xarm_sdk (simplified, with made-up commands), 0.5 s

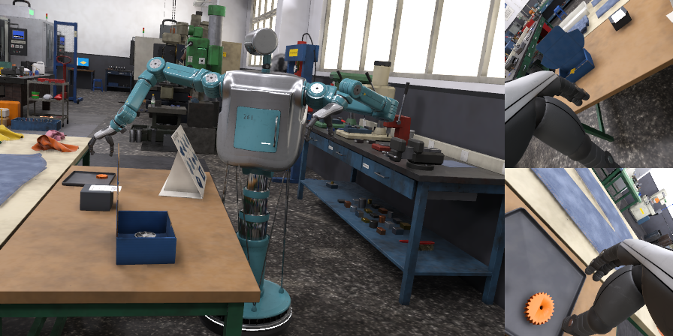R 184 -720 126, -15 -9 -99, 32 -95 3, 68, tips 15 6 124, 21 89 125, 4 89 125. L 384 300 343, 0 0 -100, -64 77 0, 96, tips 15 12 123, 21 -104 125, 4 -106 125. Base. Camera 2221 442 577, -96 -20 -20, -22 97 9
right.set_servo_cartesian([183.8, -719.8, 125.9, 178.0, 9.7, 18.4])
right.set_gripper_position(605)
right.move_thumb(15.5, 5.5, 124.0)
right.move_index(21.2, 88.7, 125.1)
right.move_middle(4.1, 89.0, 125.1)
left.set_servo_cartesian([384.0, 300.1, 343.2, -179.8, 0.1, -140.0])
left.set_gripper_position(850)
left.move_thumb(15.5, 12.2, 123.0)
left.move_index(21.4, -104.4, 124.7)
left.move_middle(4.2, -106.3, 125.3)
base.move(0.0, 0.0, 0.0)

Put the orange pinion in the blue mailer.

right.set_servo_cartesian([180.8, -717.9, 39.8, 178.1, 9.7, 18.5])
right.set_gripper_position(603)
right.move_thumb(15.6, 5.2, 124.0)
right.move_index(21.2, 88.3, 125.1)
right.move_middle(4.1, 88.8, 125.1)
left.set_servo_cartesian([384.3, 300.0, 343.0, -179.8, 0.1, -140.0])
left.move_thumb(15.1, 12.2, 122.9)
left.move_index(21.2, -105.1, 124.5)
left.move_middle(4.2, -106.5, 125.3)
